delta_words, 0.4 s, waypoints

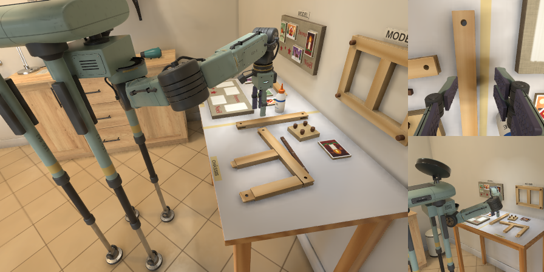R 174 413 736, 0 100 1, -10 -1 100, 50. Base. Camera 478, -6 58 81, 99 10 0

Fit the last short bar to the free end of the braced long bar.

R right 35 up 1 away 99 tipaway 2 cw 32
